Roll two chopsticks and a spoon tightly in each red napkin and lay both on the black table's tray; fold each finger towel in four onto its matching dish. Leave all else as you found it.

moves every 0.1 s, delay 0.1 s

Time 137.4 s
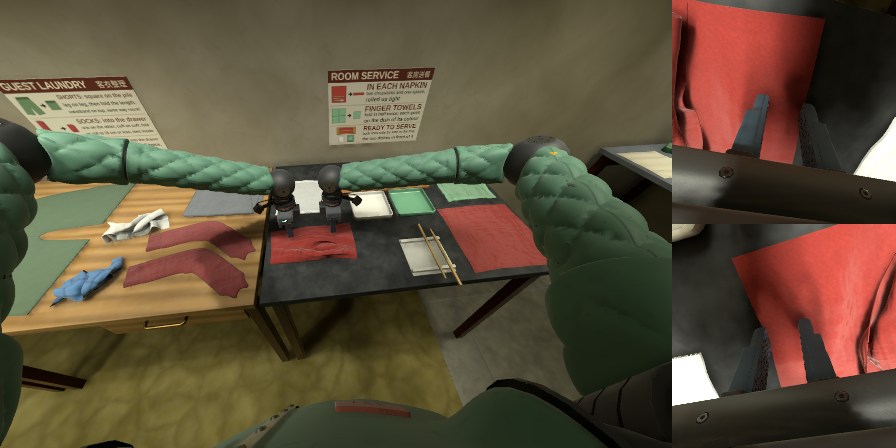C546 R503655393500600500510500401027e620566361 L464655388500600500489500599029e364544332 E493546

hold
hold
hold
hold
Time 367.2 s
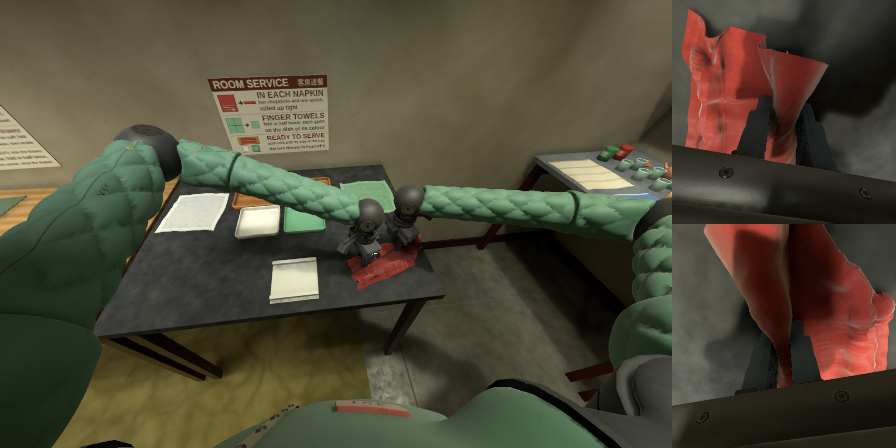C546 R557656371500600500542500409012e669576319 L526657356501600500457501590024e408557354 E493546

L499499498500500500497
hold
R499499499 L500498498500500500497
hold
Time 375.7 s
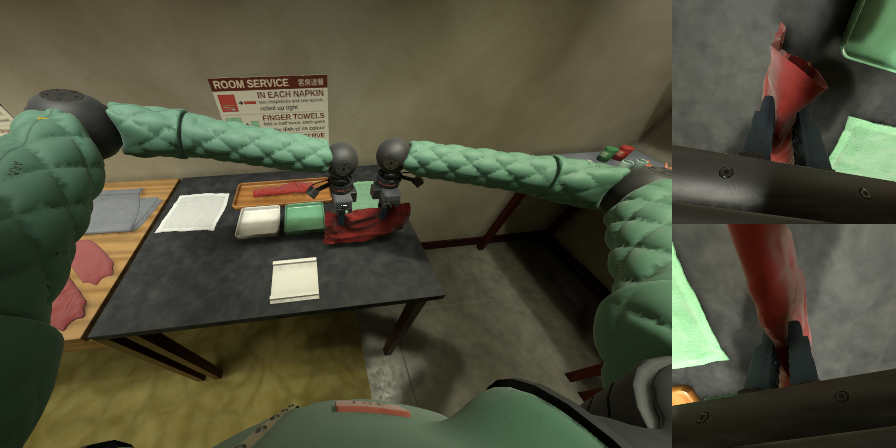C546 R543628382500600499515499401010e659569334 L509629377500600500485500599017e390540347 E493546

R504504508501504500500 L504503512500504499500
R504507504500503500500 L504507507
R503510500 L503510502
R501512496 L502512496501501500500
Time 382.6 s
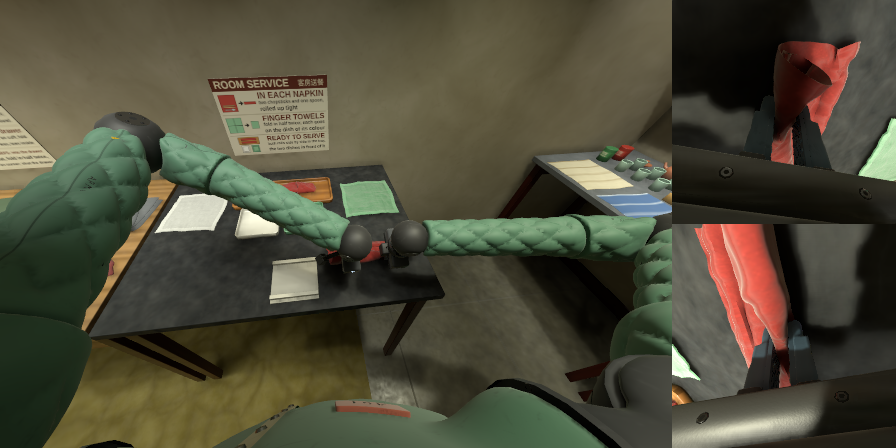C546 R548654361496591542508542410010e671582315 L513654357495591542491458590017e404551354 E493546

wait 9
R499498499500500500504 L500499497501500500504
R499498498501500500512 L500498497501500500512
R500498497502500500500 L500498496502500500500
R500498496503499500508 L499497496502500500507
R500497496503499500500 L499497495503500500500
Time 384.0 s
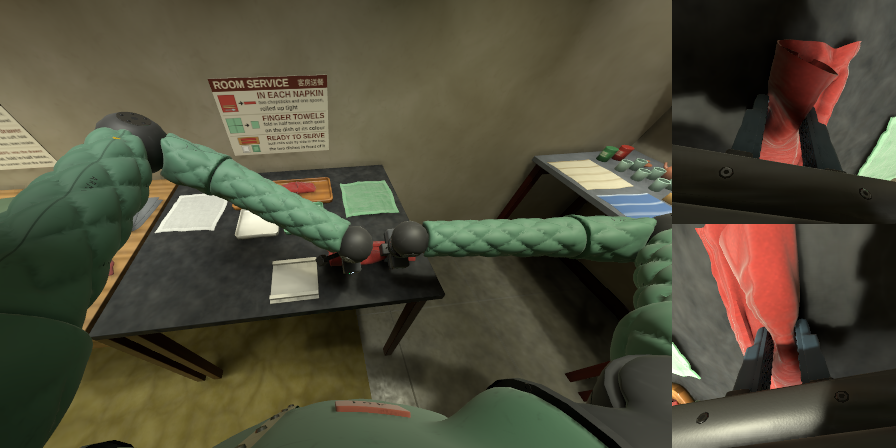C546 R548654361495590543508543410022e672582315 L514654357495590543491457590029e404551354 E493546

R499497495503499500504 L499497496503500500504
R499497496 L500498496502500500500
R499498497501500500500 L500498497501500500500
hold
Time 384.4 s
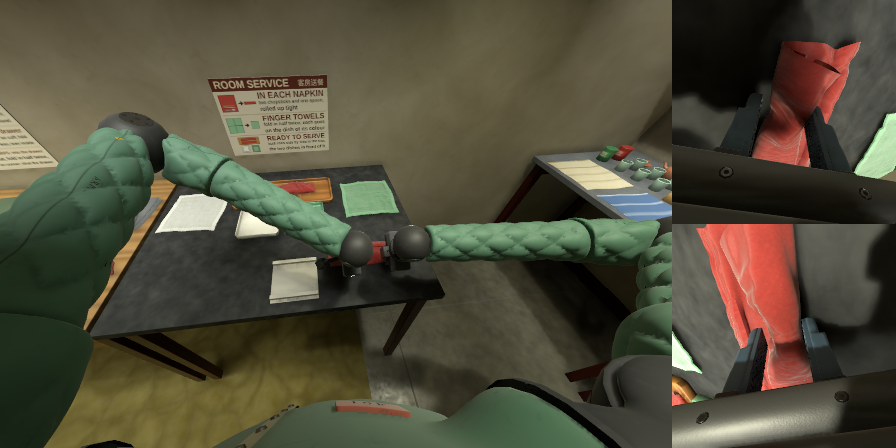C546 R548653359495589546510546412034e672582314 L514654356495589546491454588040e405551354 E493546

hold
hold
R500496497 L499496497
R500492495 L500492495
R500487493499500500500 L500487493499499500500
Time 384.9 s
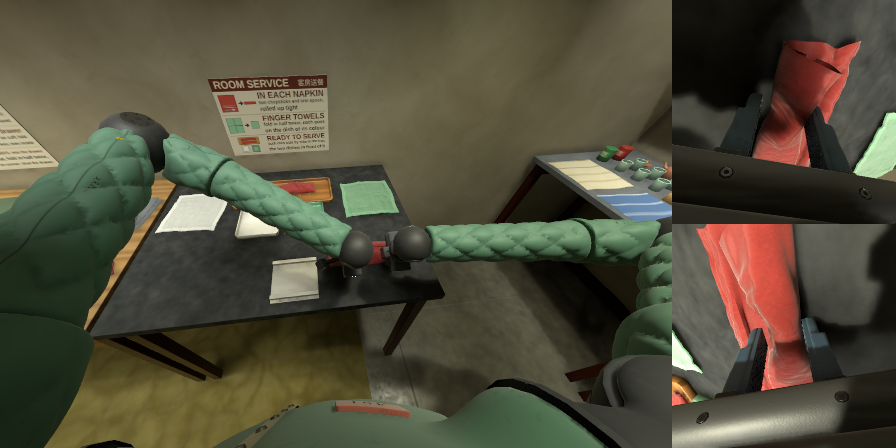C546 R548653359495589546509547412034e672582313 L514653355495588546491453588040e405551354 E493546

R500484491498500499500e500497500 L500484491497499500500e499491500
R500481490497500499500e503491501 L500481490497500500500e498488498
R501479491496500499500 L500479491496500499500e495488498
R502479497494500499500 L499479496494500499500
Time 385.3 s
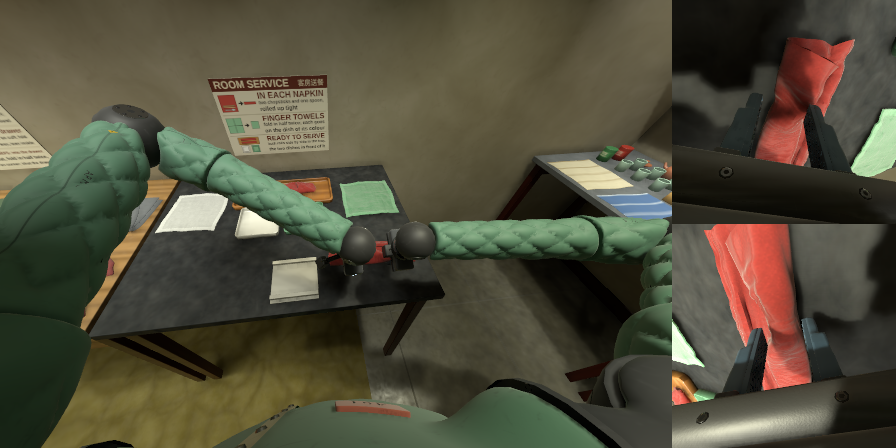C546 R548647356495590544510544411034e673580313 L514647352495590544490456589040e405547354 E493546

R501480503491500499500 L498480503491500499497
R501484510489500499500 L498484510489500499500
R501488515488500499500 L498488516488500498500
R502492518488500498500 L497492518488500498500
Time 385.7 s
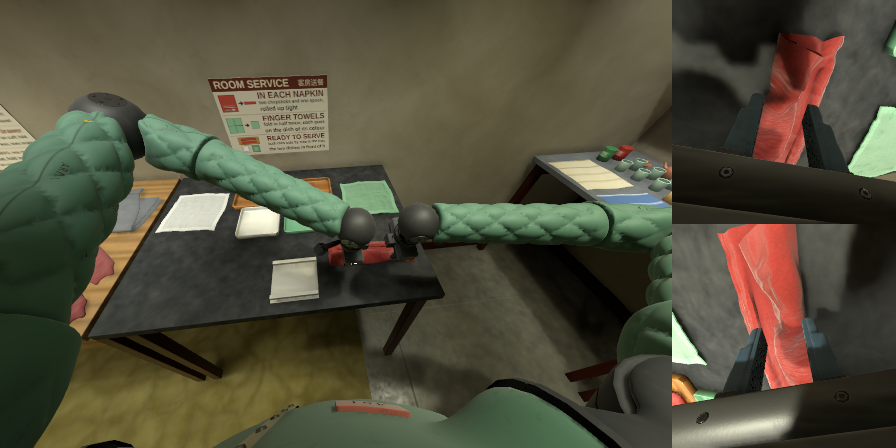C546 R549640357496594533510534406034e673575315 L514640353496594533490466594037e400542352 E493546

R502495519488500498500 L497495518488500499500
R502500519489500499500 L497500518489500499500
R502504518491500499500 L497505518491500499497
R503509516492500499500 L497510517492500499500e498513500
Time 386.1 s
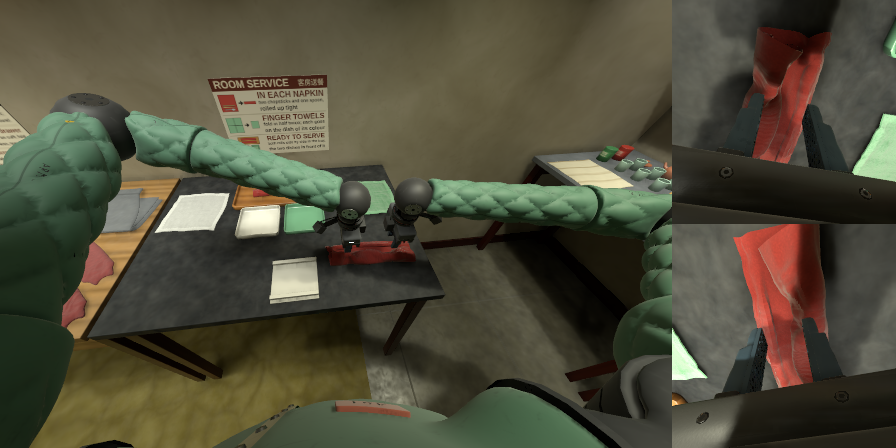C546 R551638365498599517511517402034e671573319 L513638361498599517489483598037e395543350 E493546

R503512516492500499500 L497512516492500499500e501512501
R502513513493500499500 L497513513493500499500
R501511511494500499500 L498511511494500499500
R501508508496500499500 L498508508496500499500
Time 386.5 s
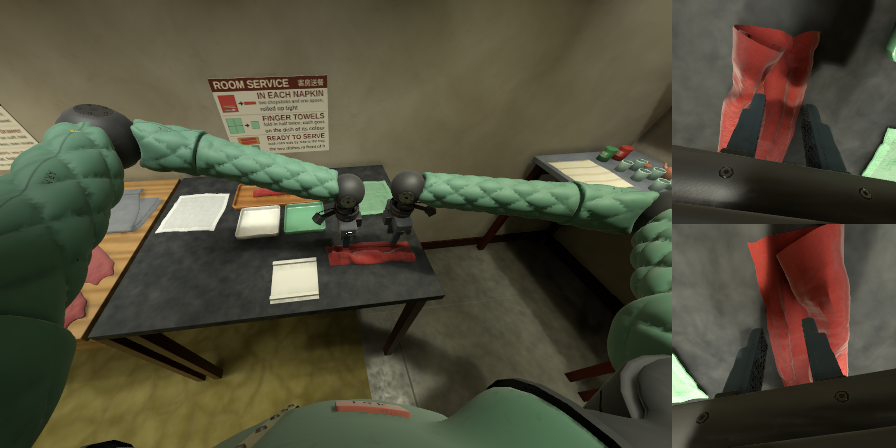C546 R552644372499600505511505401034e668574322 L512644368499600505489495599034e394547350 E493546

R501504506498500500500 L499504505498500499500
R500501502499500500500 L499502502499500500500
hold
L500498499500500500500
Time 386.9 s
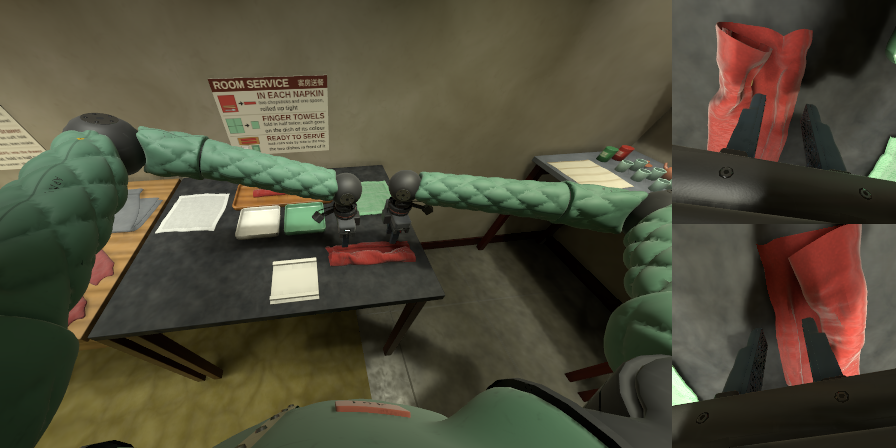C546 R552647374500600501511501401034e667575323 L512647370500600500489500599034e394550350 E493546

hold
hold
L499499499
R498499499 L499500499
R498501499 L499501499
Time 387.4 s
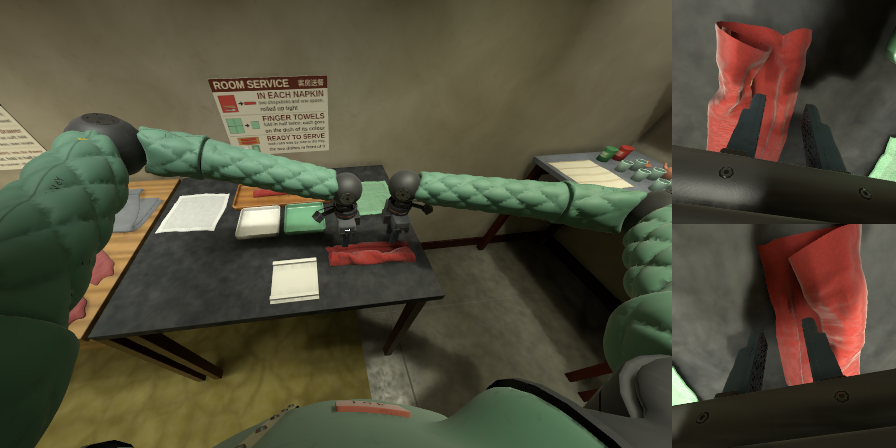C546 R552647375500600501511501401034e667575323 L512647371500600500489500599034e394550350 E493546

R497503499 L499503500
R495505499 L500505500
R494507499 L500507500
R493509499 L500509500
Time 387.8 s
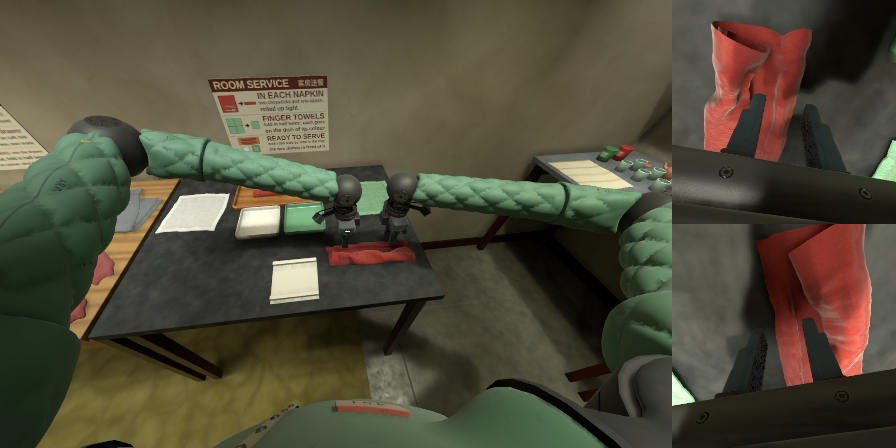C546 R551649375500600500511500401034e666576324 L512649371500600500489500599034e394552350 E493546

R494510499 L500510500
R494510499 L500511500
R496509499 L499511500
R497508499e494503506 L499510500
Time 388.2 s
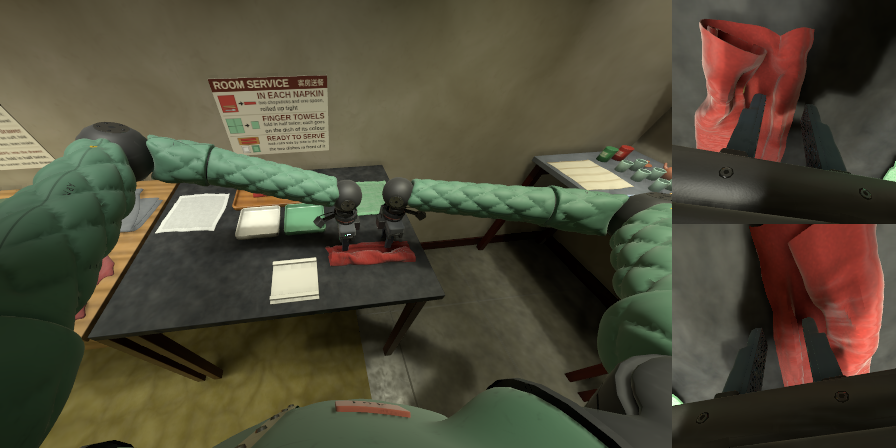C546 R549654375500600500511500401034e664579326 L512654371500600500489500599034e395555350 E493546

R499507499 L499507499e503506501
R499505499 L499505499
R500502499 L500502499
hold
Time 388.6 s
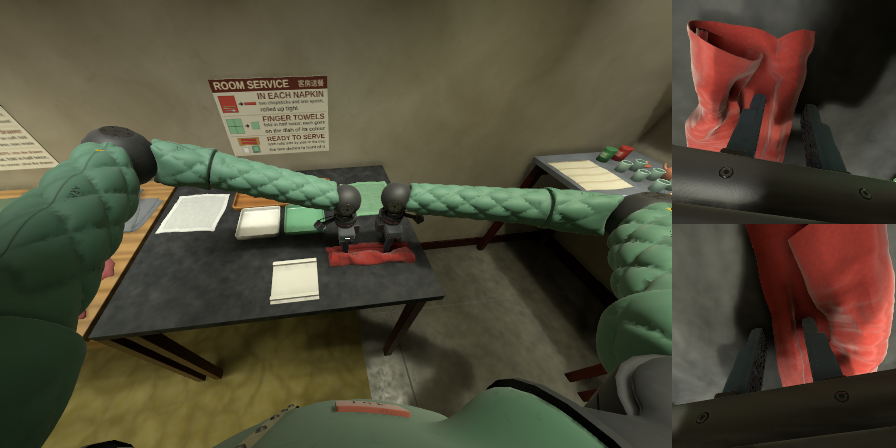C546 R549657375500600500511500401034e663579326 L512657372500600500489500599034e396557350 E493546

hold
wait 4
R499499499 L499499499
R499500499 L499500499
R499500499499500499500
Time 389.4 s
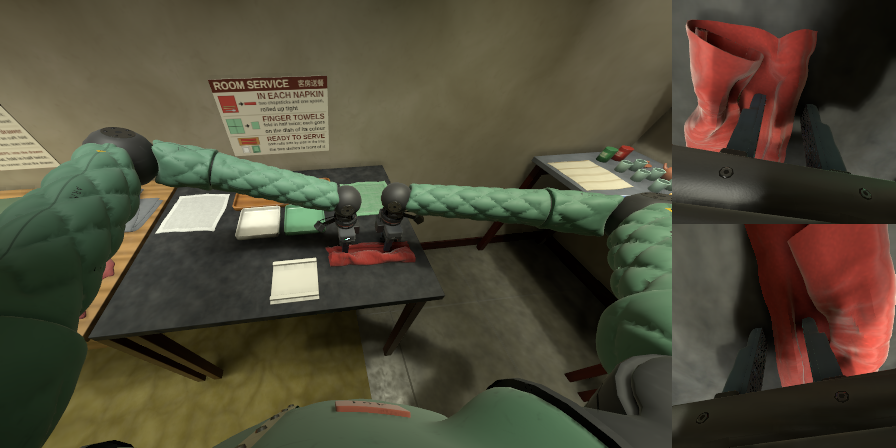C546 R549657375500600501511501401034e663579326 L512658371500600500489500599034e396557350 E493546

R499500499 L499501499
R499500499500500500500 L499501499
R500501499 L499501499
R500501498500500500494 L499501499500500500494
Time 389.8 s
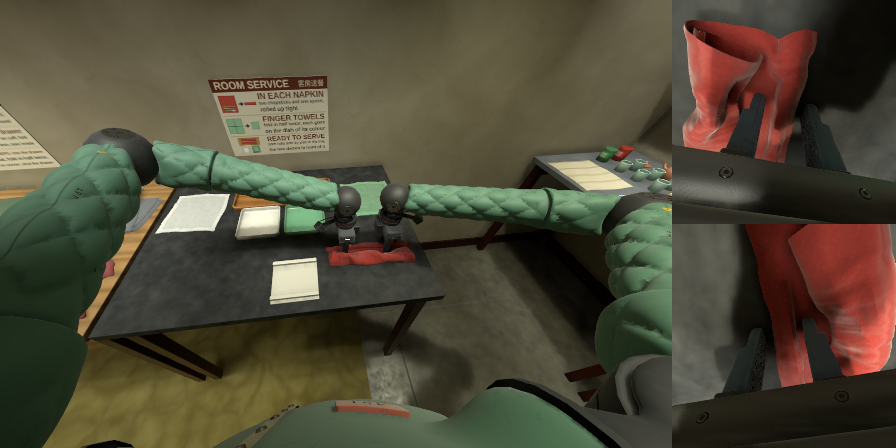C546 R549658375500600500511500401034e663580327 L512658372500600500489500599034e396558350 E493546

L499501498
hold
hold
R499501499501500500496 L499501499500500500496
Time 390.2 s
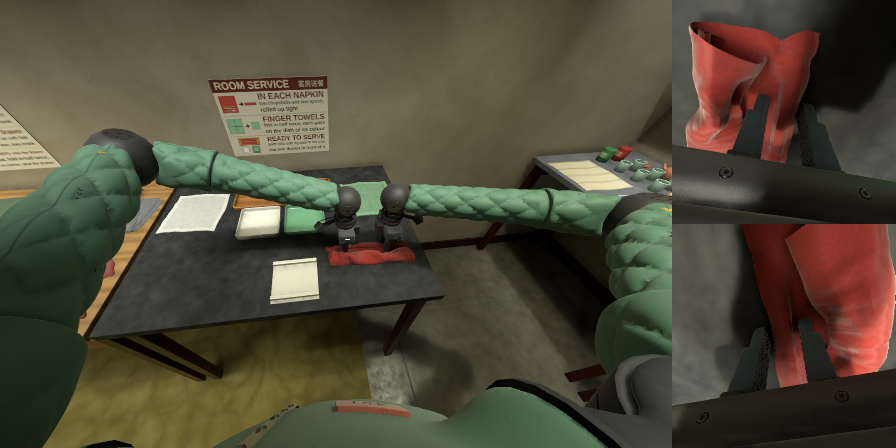C546 R549658375500600499511499401028e663580327 L512658372500600500489500599028e396558351 E493546

R499500499
R500500498501500500494 L500500499501500500495
L500500498
hold
